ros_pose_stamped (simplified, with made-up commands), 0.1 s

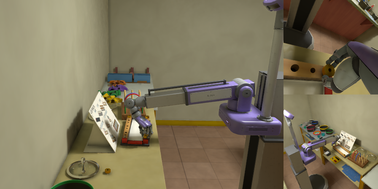R 643 50 904, 0 0 -100, -87 48 0, 27, tips 15 27 121, 24 68 123, 6 68 122, -9 31 77, -18 32 69. Base. Camera 713 1623 1659, -2 -96 -29, -100 2 2
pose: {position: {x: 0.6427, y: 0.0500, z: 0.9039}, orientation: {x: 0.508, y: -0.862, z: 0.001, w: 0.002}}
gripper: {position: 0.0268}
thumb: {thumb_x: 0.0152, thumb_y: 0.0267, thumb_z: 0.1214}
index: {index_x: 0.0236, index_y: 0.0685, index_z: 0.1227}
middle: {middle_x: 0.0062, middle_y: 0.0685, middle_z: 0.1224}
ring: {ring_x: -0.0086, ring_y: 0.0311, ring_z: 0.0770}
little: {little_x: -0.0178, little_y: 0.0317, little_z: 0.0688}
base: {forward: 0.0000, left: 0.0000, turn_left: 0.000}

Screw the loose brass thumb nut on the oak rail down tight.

pose: {position: {x: 0.6417, y: 0.0498, z: 0.9038}, orientation: {x: 0.493, y: -0.870, z: 0.001, w: 0.003}}
gripper: {position: 0.0106}
thumb: {thumb_x: 0.0162, thumb_y: 0.0337, thumb_z: 0.1194}
index: {index_x: 0.0228, index_y: 0.0659, index_z: 0.1227}
middle: {middle_x: 0.0062, middle_y: 0.0655, middle_z: 0.1214}
ring: {ring_x: -0.0086, ring_y: 0.0301, ring_z: 0.0730}
little: {little_x: -0.0158, little_y: 0.0307, little_z: 0.0648}
base: {forward: -0.0001, left: 0.0000, turn_left: 0.000}
